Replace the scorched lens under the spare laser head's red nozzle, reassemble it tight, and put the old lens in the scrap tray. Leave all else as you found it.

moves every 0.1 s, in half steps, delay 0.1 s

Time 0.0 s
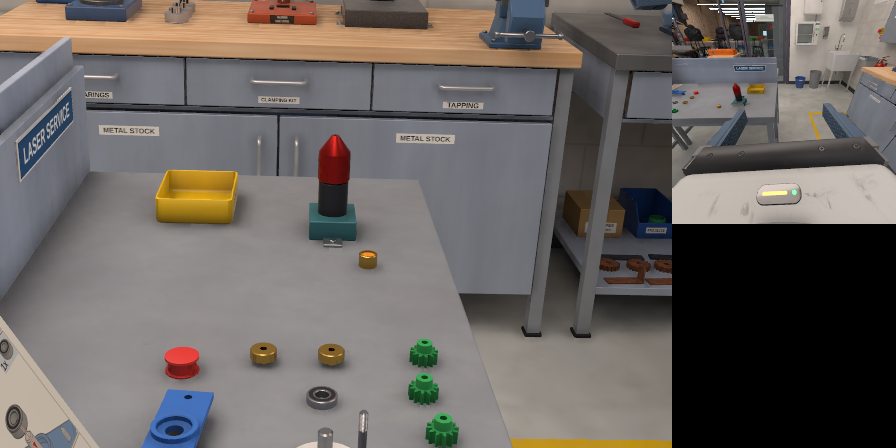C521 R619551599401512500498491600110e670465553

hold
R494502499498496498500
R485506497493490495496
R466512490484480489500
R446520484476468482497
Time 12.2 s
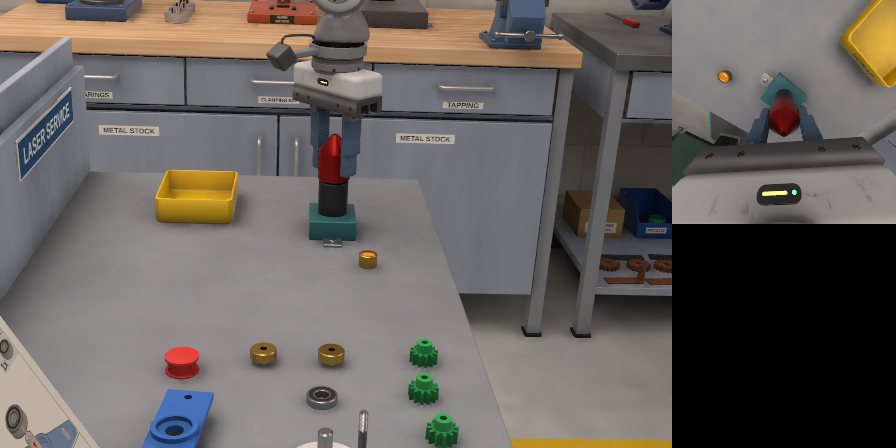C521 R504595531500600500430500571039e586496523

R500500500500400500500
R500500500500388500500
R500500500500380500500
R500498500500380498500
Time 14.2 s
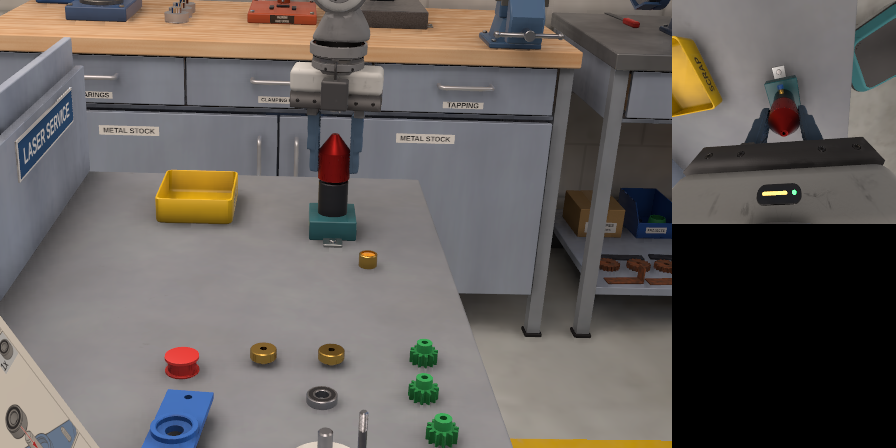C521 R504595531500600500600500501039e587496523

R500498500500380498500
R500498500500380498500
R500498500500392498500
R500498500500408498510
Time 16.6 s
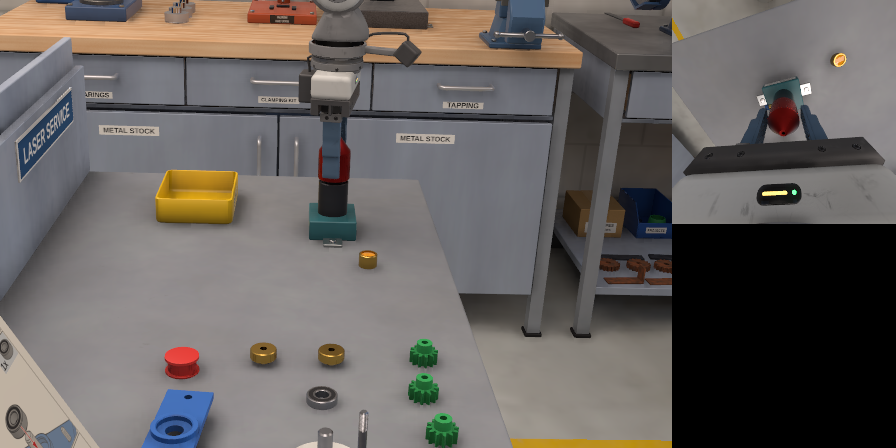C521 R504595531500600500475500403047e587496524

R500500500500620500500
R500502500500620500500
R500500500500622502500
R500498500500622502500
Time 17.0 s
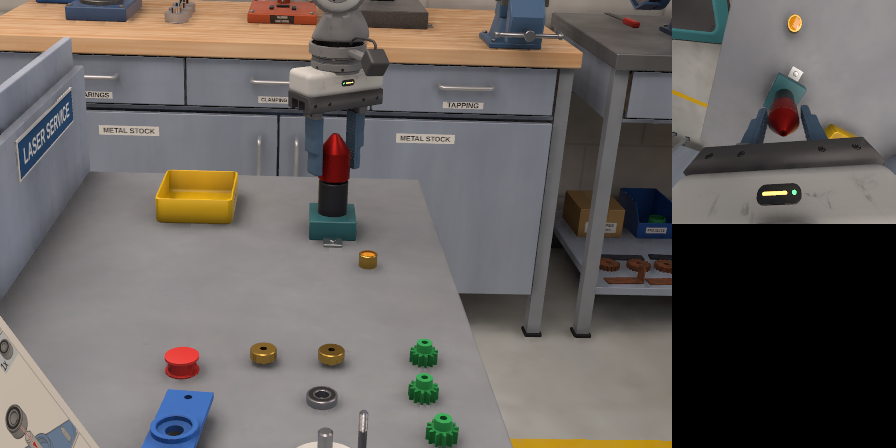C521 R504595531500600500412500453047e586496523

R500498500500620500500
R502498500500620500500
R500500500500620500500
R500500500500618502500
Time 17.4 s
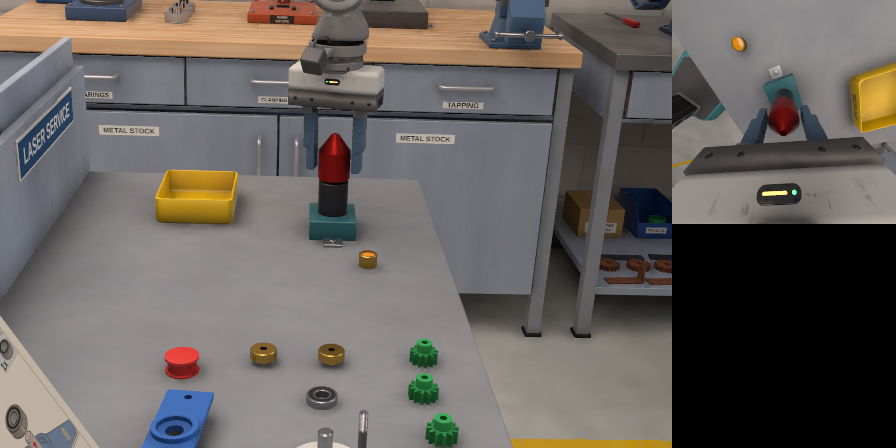C521 R504595531500600500406500534047e586496524

R500500500500606500500
R500500500500588500500
R500500500502552500500
hold
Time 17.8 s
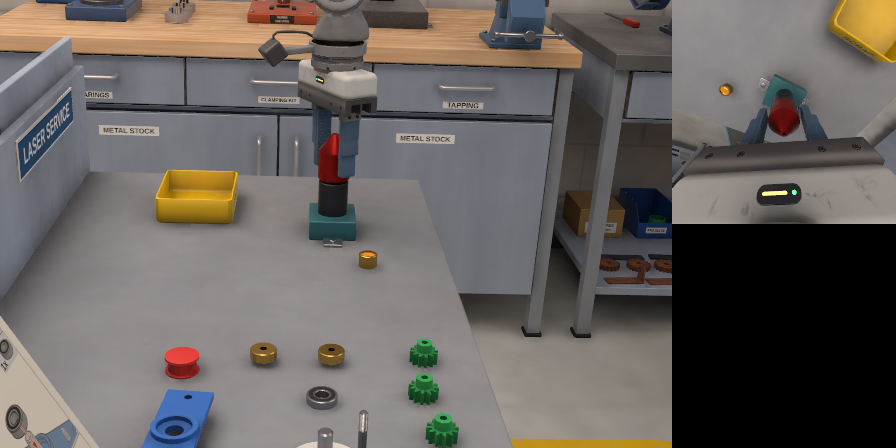C521 R504595531500600500453500588047e586496524

R502498500500504500500
R500498500500500500483
hold
R500500500
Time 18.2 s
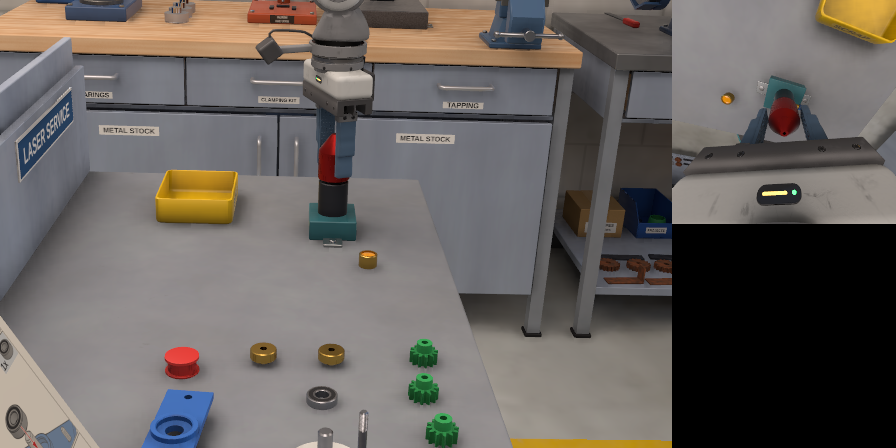C521 R504594531500600500462500592045e587496523

hold
hold
hold
R500500500500468500500
R500500500500434500500
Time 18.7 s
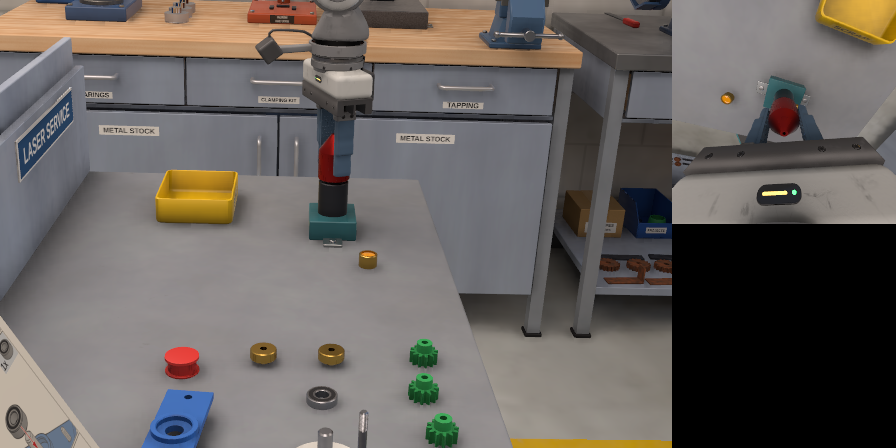C521 R504594531500600500461500592039e586496523

R500500500498404500500
R500500500498390500500
R500500500498380498500
R500500500500378498500
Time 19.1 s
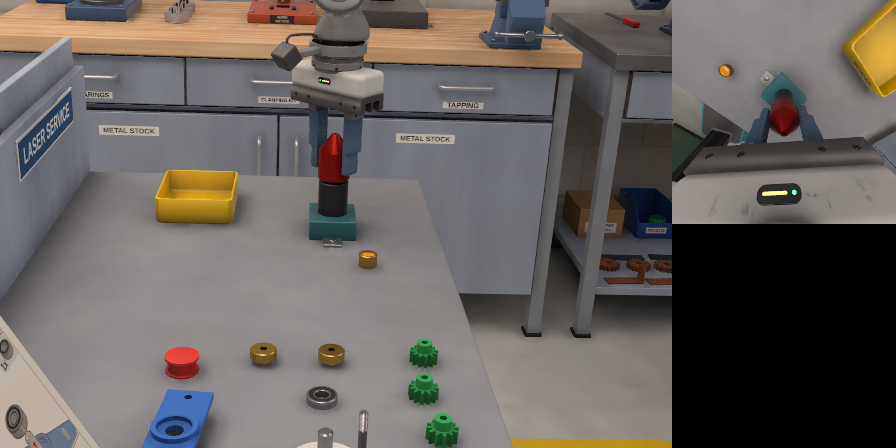C521 R504594531500600501417500556039e587496523

R500500500500380498500
R500500500500380498500
R500500500500380498500
R500500500500380498500
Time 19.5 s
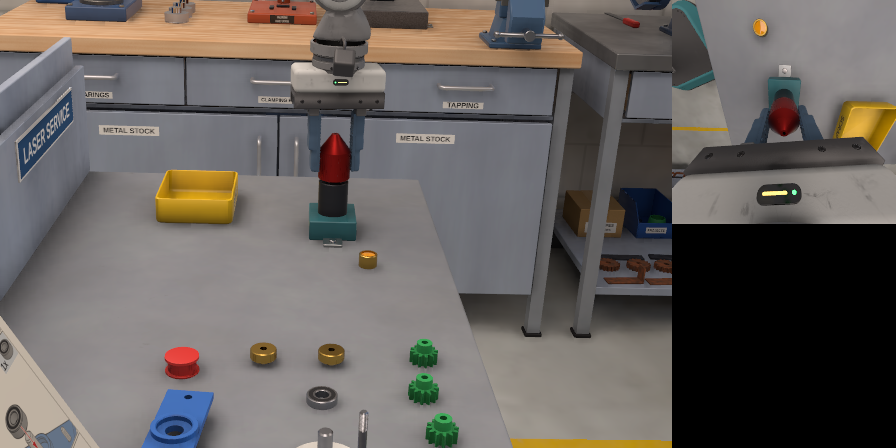C521 R504594531499600501403499476039e587496523

R500500500500380498500
R500500500500378498500
R500500500500378498500
R500500500502378498500
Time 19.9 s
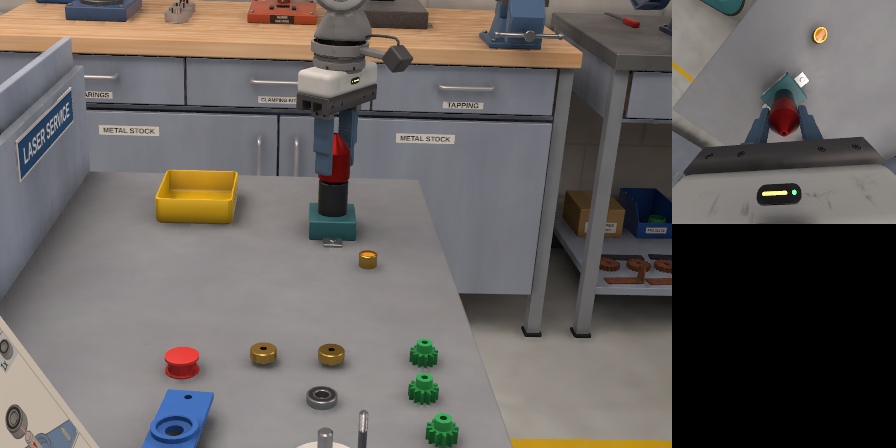C521 R504594531499600500453500412039e587495523

R500500500502380498500
R500500500502380498500
R500500500502380498500
R500500500502378498500
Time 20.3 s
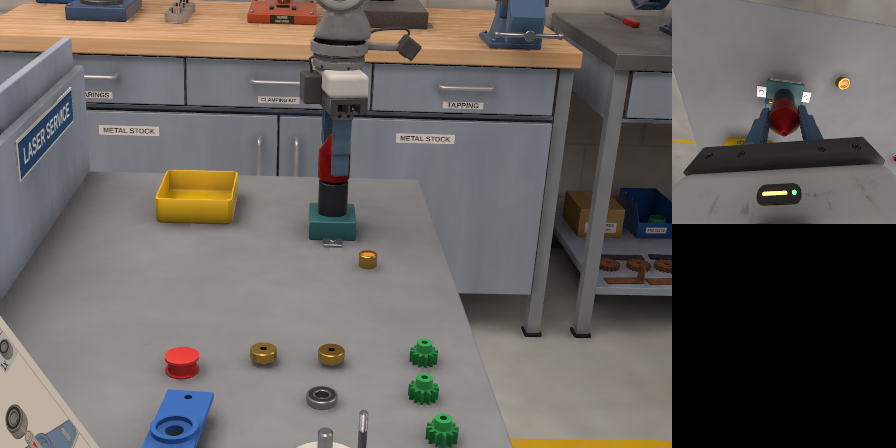C521 R504594531500600500533500406039e587496524

R500500500500378500500
R500500498500380500500
R500500498500380500500
R500500498500380500500
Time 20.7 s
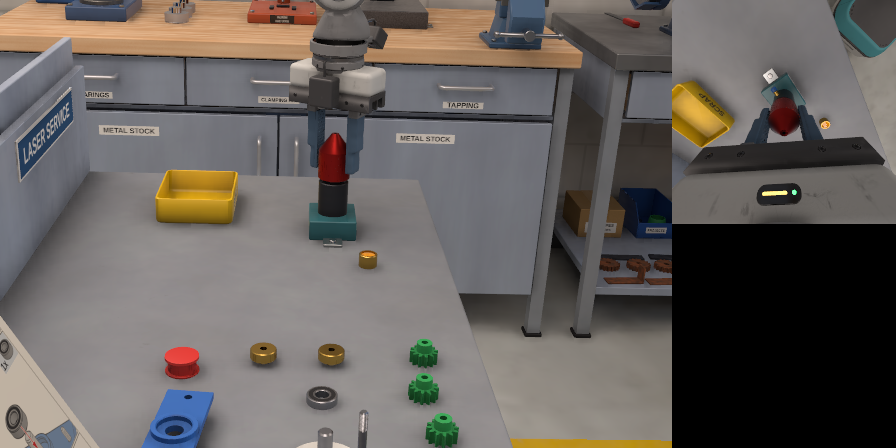C521 R504594531500600500592500462039e587496523

R500500498500380498500
R500500498500380498500
R500500498500378498500
R500500498500380498500
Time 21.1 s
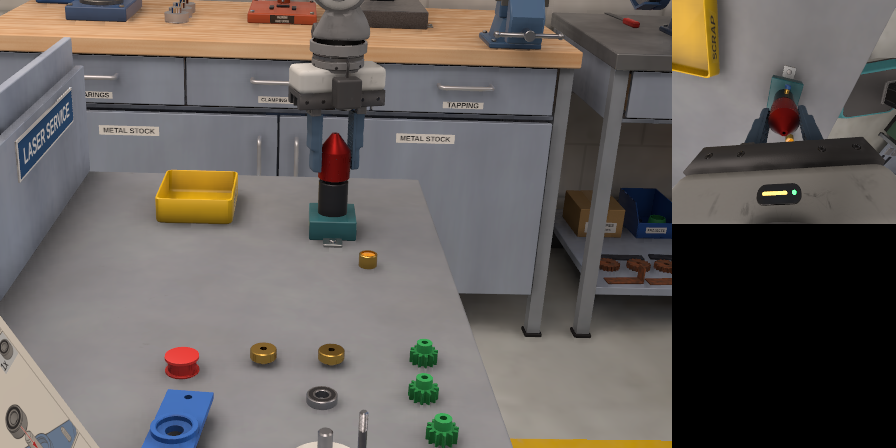C521 R504594531500600500591500542039e587496523

R500500500500394498500
R502500500500412498510
R502500500500448498508
R502500500500486498500
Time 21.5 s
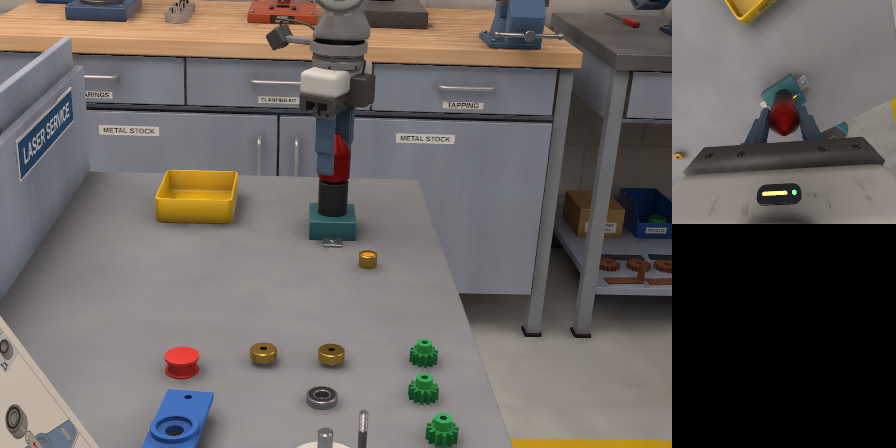C521 R504594531499600500539500592039e587496523

R502500500500530498500
R500500500500566500500
R500500500500596500500
R500500500502612500500
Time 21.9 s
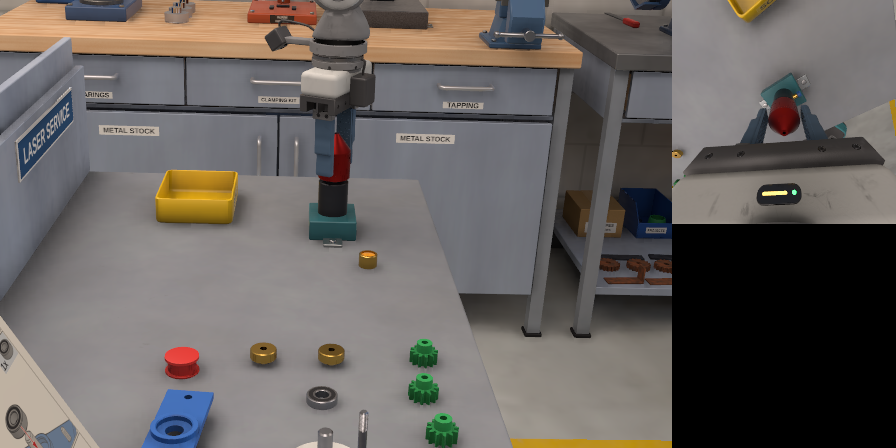C521 R504594531500600500550500587047e587496524

R500498500502618500500
R500500500500620500500
R500498500500620502500
R500500502500622500500
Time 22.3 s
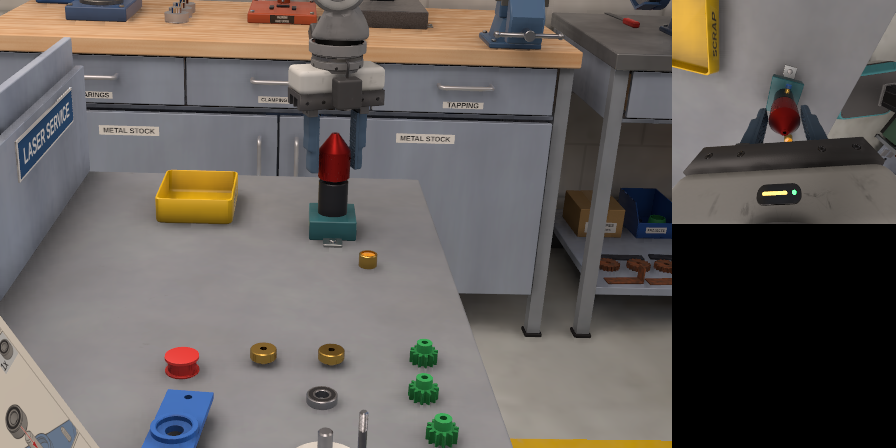C521 R504594531500600500597500525047e587496523

R500500500502620500500
R500500500500620500500
R500498500500620502500
R502498500500620500500
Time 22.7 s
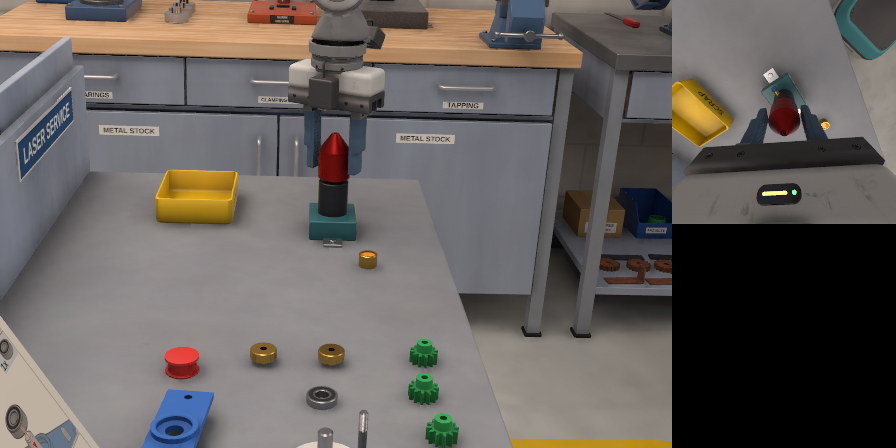C521 R504594531500600500584500445047e587496523

R502500500500608500500
R500502500500588500483
R500500500500552500500
R500498500500516500500
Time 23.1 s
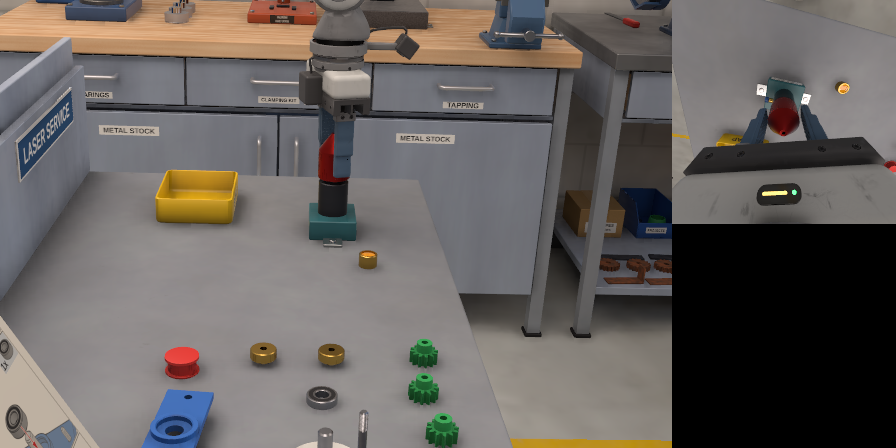C521 R504594531500600500525500403046e587496523

R500498500500470500500
R500498500500434500500
R500498500500404500500
R500498500500390500500
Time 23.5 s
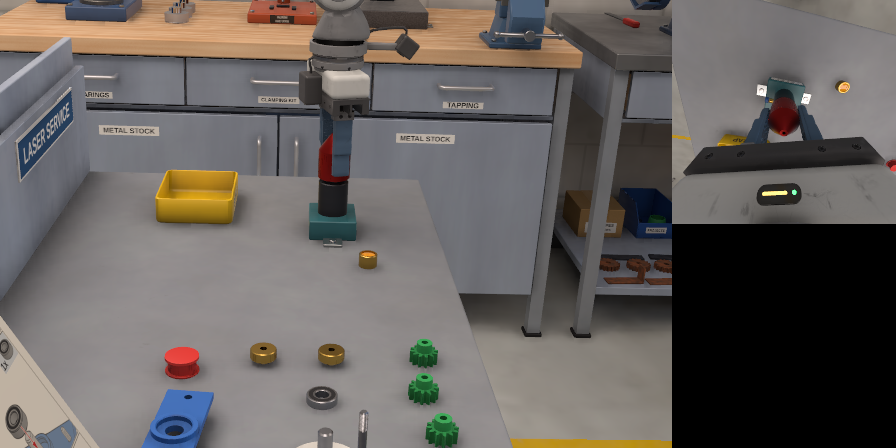C521 R504594531500600500537500407039e587496523

R500496500500382500500
R500496500500380498500
R500496500500378498500
R500496500500378498500
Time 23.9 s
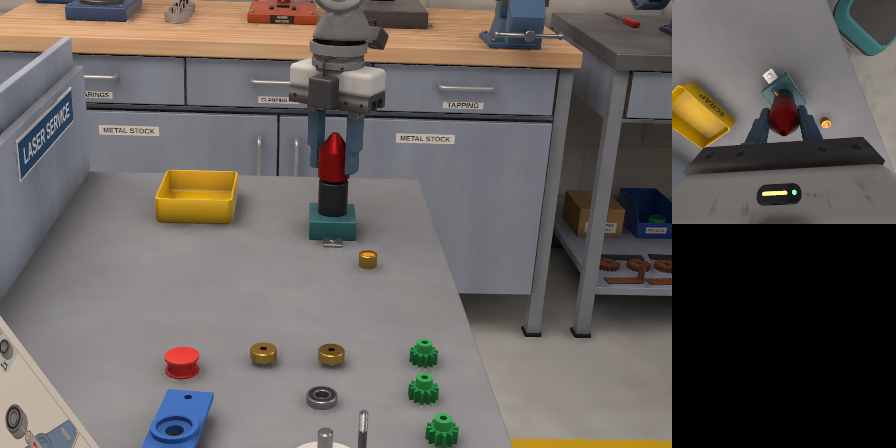C521 R504594531500600500592500460039e587496523

R500496500500380498500
R500494500500380498500
R500494500500380498500
R500494500500380498500
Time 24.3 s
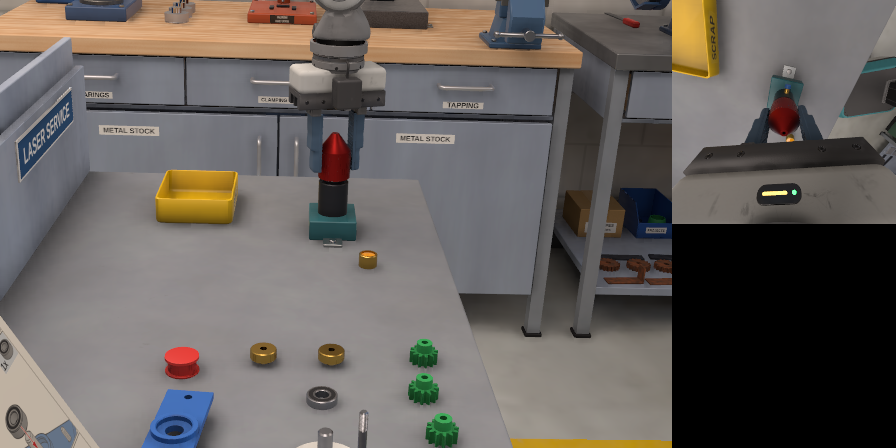C521 R504594531500600500591500541039e587496523

R500494500500392498500
R500494500500410498500
R500494500500446500500
R500498500500478500500
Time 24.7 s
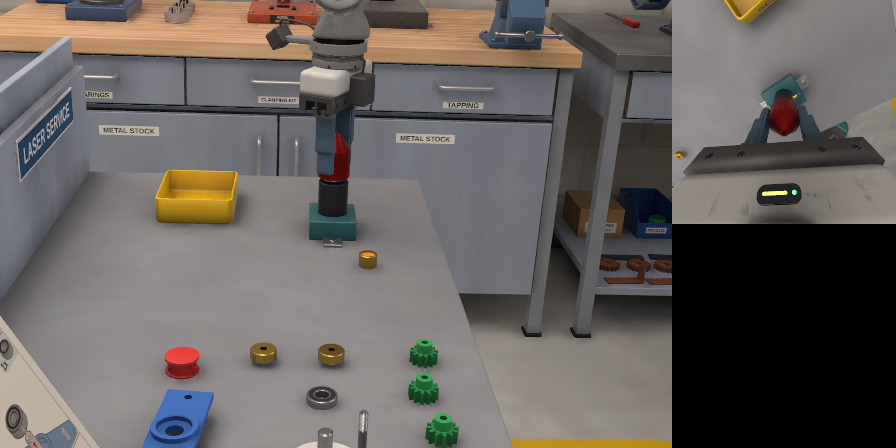C521 R504594531500600500539500592039e587496523

R500500500500496500500
hold
hold
R500494500
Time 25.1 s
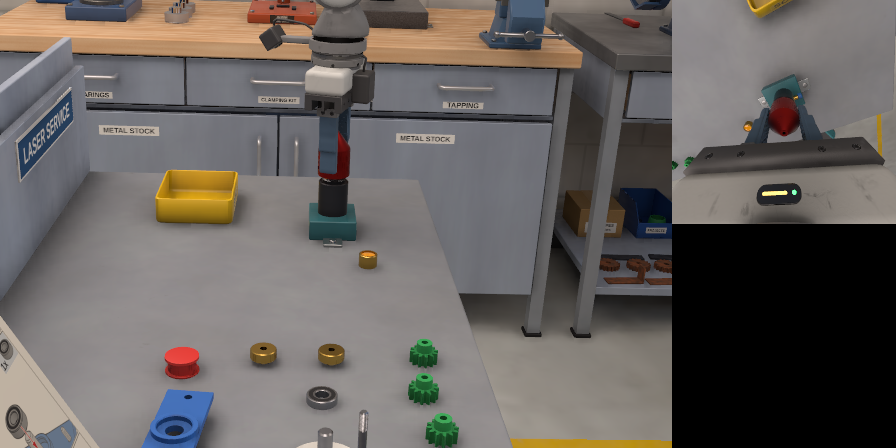C521 R504594531500600500530500596039e587496523

R500486500
R500474500
R500462500
R500446500
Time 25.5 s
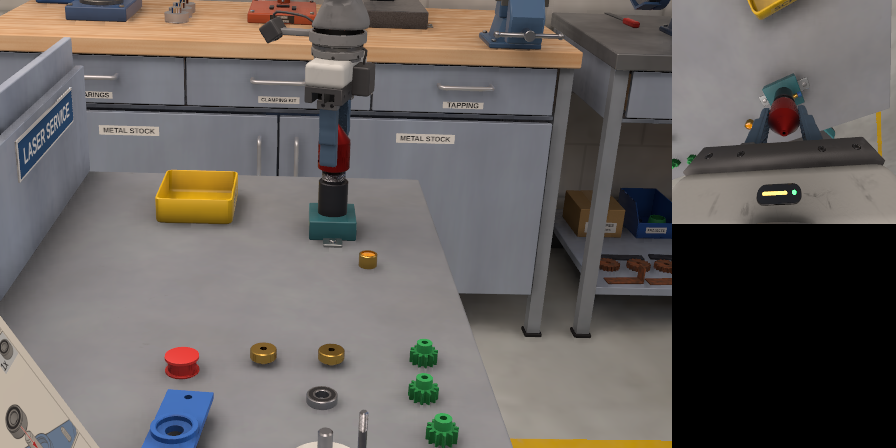C521 R504590531500600500530500596039e587495523

R498434500
R493442497
R484460491500502500500
R466482482500504500500
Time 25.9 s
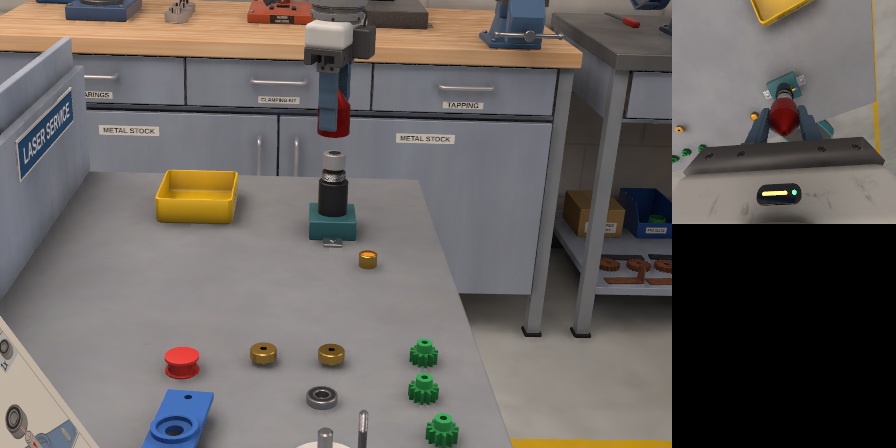C521 R503579530500600500530500595039e590492523

R451498477500504500500
R438516471500506500500
R431532468500508500500
R435552469500510500500
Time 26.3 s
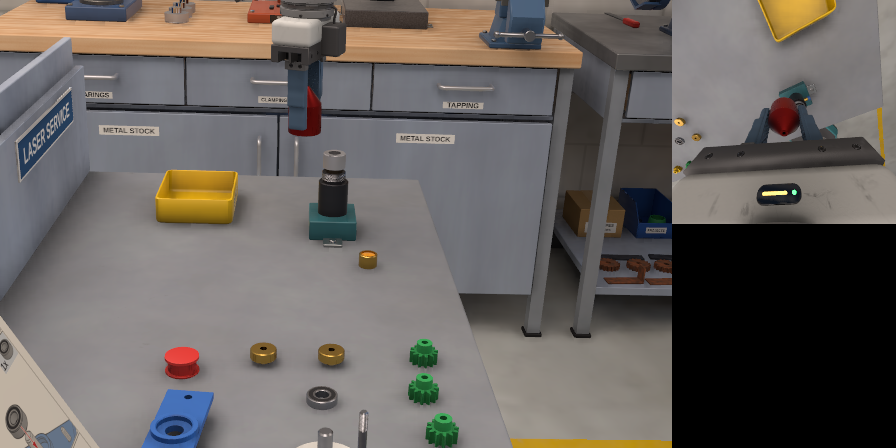C521 R493579526500600500533500594039e584499521

R446568473500510500500
R465584484500510502500
R480590490500508502500
R493582495500506500500
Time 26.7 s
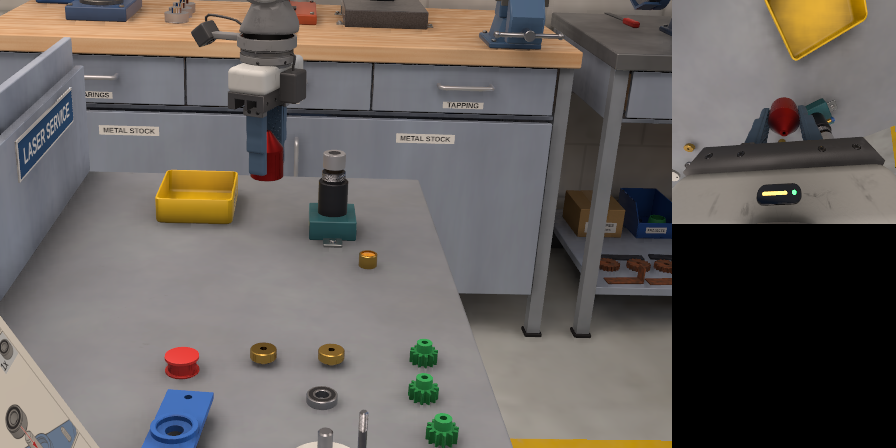C521 R483594521500600500540500592039e574516519

R498564498500504500500
R500542500
R502526500
R502512500
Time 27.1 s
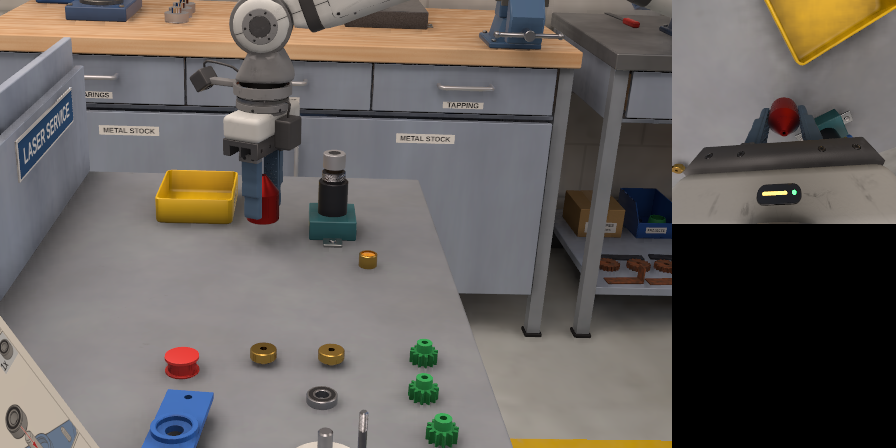C521 R482606521500600500542500591039e571523519

R500506500
hold
hold
hold
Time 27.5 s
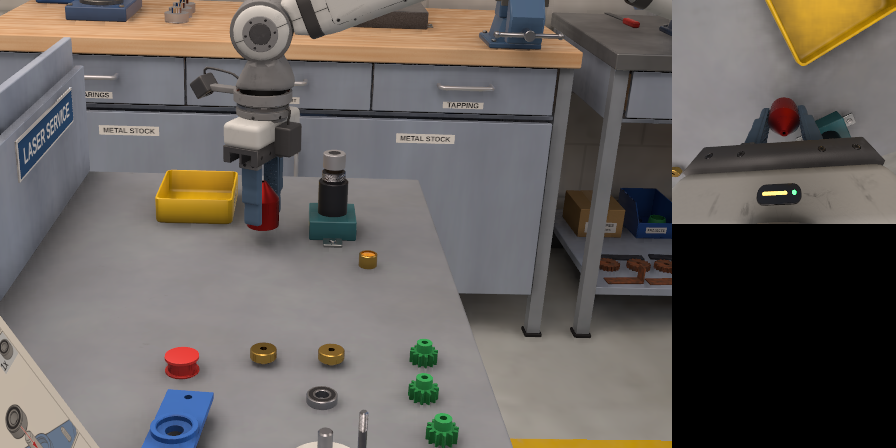C521 R482607521500600500542500591039e571524518

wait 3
R502498500
hold
hold
R500498502
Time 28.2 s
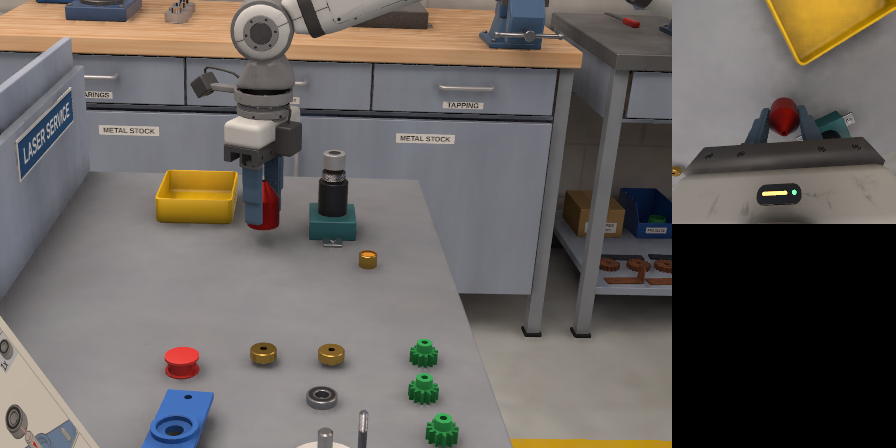C521 R482607521500600500542500591039e571523518

hold
R500500500
R502512500
R502522500
R500526500
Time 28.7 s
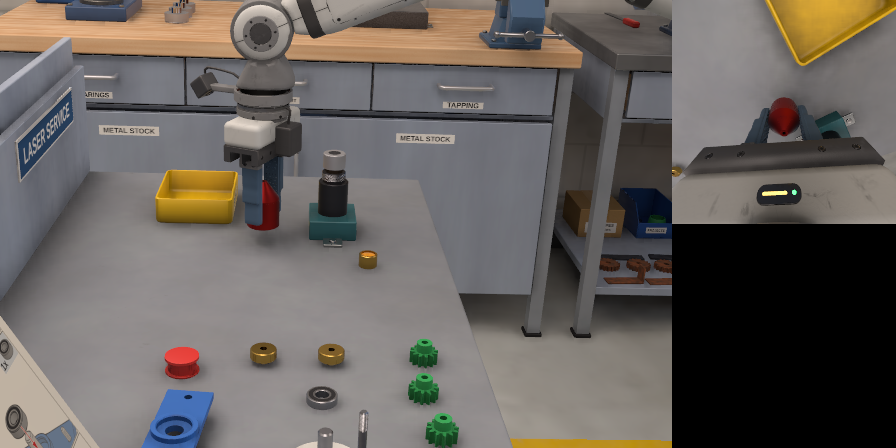C521 R482608521500600500542500591039e571524518

R500520500
R500512500
R502506500
hold
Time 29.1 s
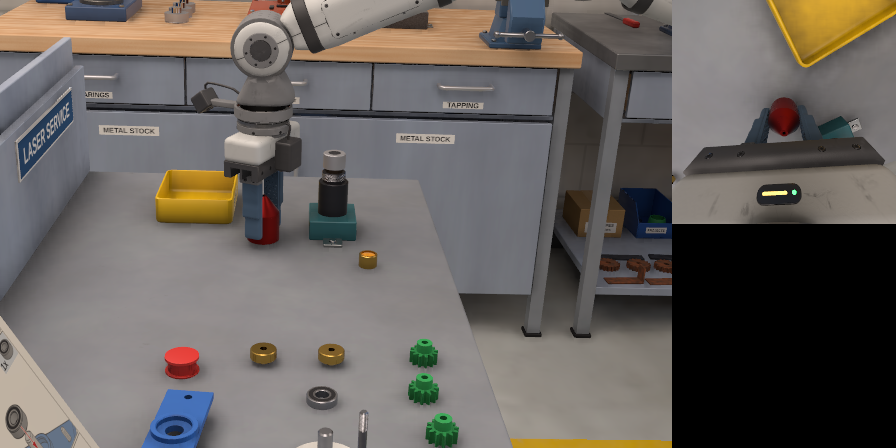C521 R482612521500600500542500591039e570526519

hold
R500500500
hold
hold
hold
hold
R500502500
hold
hold
R500502500500500500514
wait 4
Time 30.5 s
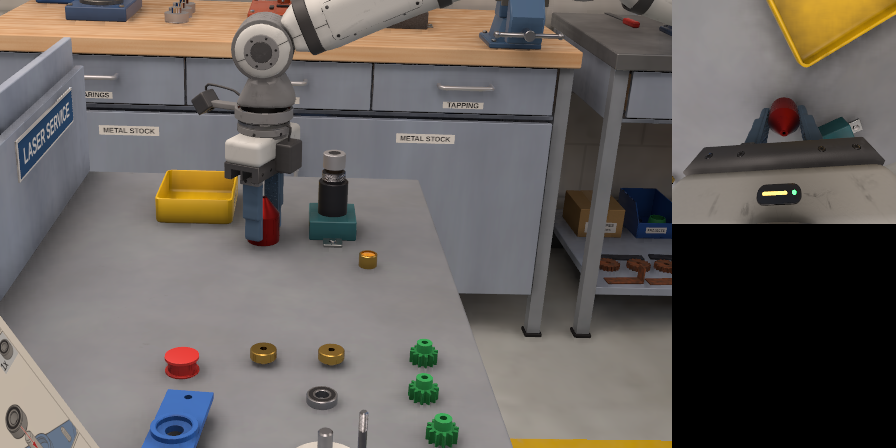C521 R482612521500600500542500591039e570526519

hold
hold
hold
hold
